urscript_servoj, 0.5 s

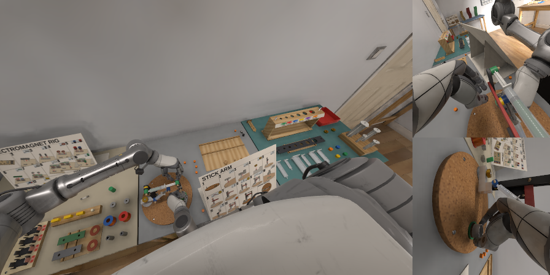R joints 7 14 -83 91 -48 -76 40, 370 5 40, 47 -48 -74, 73 68 2, 18, tips 15 26 134, 17 73 135, 7 48 68, -11 47 60. L joints 49 37 -73 108 88 -57 -24, 425 7 161, -31 4 -95, 14 99 0, 11, tips 16 -37 134, 24 -64 136, 7 -64 135, -11 -65 131. Torso joints 916. Base. Head -24 52. Camera 123 -30 827, 56 -25 -79, -41 -91 0
servoj([0.1224, 0.2432, -1.4509, 1.5822, -0.8394, -1.3308, 0.6989]) # right
rq_move(210) # right
set_thumb([0.015, 0.026, 0.134]) # right
set_index([0.017, 0.073, 0.135]) # right
set_middle([0.007, 0.048, 0.068]) # right
set_ring([-0.011, 0.047, 0.060]) # right
servoj([0.8489, 0.6444, -1.2698, 1.8843, 1.5331, -0.9872, -0.4262]) # left
rq_move(229) # left
set_thumb([0.016, -0.037, 0.134]) # left
set_index([0.024, -0.064, 0.136]) # left
set_middle([0.007, -0.064, 0.135]) # left
set_ring([-0.011, -0.065, 0.131]) # left
set_torso([0.916])
set_base([0.000, 0.000, 0.0000])
set_head([-0.4202, 0.9077])

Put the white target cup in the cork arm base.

servoj([0.1230, 0.2423, -1.4615, 1.5447, -0.8793, -1.3149, 0.7383]) # right
rq_move(247) # right
set_thumb([0.012, 0.037, 0.131]) # right
set_index([0.018, 0.062, 0.132]) # right
set_thumb([0.017, -0.037, 0.134]) # left
set_base([0.000, 0.000, -0.0003])
